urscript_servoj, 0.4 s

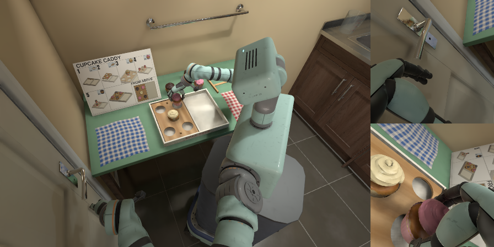R joints 24 58 -13 115 84 -81 29, 481 -279 882, 0 0 -100, 86 51 0, 51, tips 13 8 105, 17 71 106, 3 71 105. L joints -53 96 61 127 96 -63 55, 390 404 1014, 0 0 -100, -100 0 0, 81, tips 13 10 103, 18 -89 104, 3 -90 105. Torso joints 228. Base. Camera 106 474 1717, 24 -57 -78, -91 -41 2
servoj([0.4249, 1.0200, -0.2278, 2.0017, 1.4608, -1.4186, 0.5062]) # right
rq_move(95) # right
set_thumb([0.013, 0.008, 0.105]) # right
set_index([0.017, 0.071, 0.106]) # right
set_middle([0.003, 0.071, 0.105]) # right
servoj([-0.9166, 1.6813, 1.0627, 2.2246, 1.6699, -1.0971, 0.9621]) # left
rq_move(0) # left
set_thumb([0.013, 0.010, 0.103]) # left
set_index([0.018, -0.089, 0.104]) # left
set_middle([0.003, -0.090, 0.105]) # left
set_torso([0.228])
set_base([0.000, 0.000, 0.0000])

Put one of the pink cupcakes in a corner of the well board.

servoj([0.3840, 0.9708, -0.2485, 1.9591, 1.3847, -1.3555, 0.4380]) # right
rq_move(104) # right
set_thumb([0.013, 0.009, 0.105]) # right
set_index([0.017, 0.069, 0.106]) # right
set_middle([0.003, 0.069, 0.105]) # right
set_base([0.000, 0.000, 0.0004])
